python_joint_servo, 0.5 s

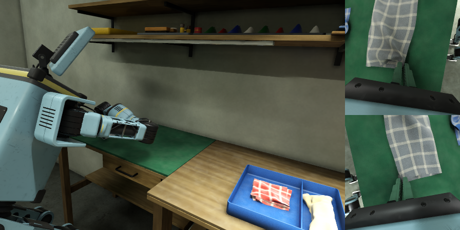R joints 103 27 -79 120 57 -81 1, 465 -5 21, 32 33 -89, 95 -7 31, 6. L joints 104 70 -78 123 83 -61 -45, 478 247 22, 26 -39 -89, -95 7 -31, 6. Torso joints 323. Base. Camera -425 -947 513, 85 46 -27, 49 -87 5
right.servo_j([1.799, 0.470, -1.374, 2.102, 0.995, -1.414, 0.018])
right.gripper.move(0.006)
left.servo_j([1.817, 1.216, -1.362, 2.150, 1.454, -1.069, -0.792])
left.gripper.move(0.006)
torso.move(0.323)
base.move(0.000, 0.000, 0.000)

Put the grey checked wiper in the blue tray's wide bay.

right.servo_j([1.791, 0.491, -1.372, 2.165, 0.986, -1.431, 0.054])
right.gripper.move(0.016)
left.servo_j([1.852, 1.253, -1.405, 2.209, 1.444, -1.058, -0.760])
left.gripper.move(0.016)
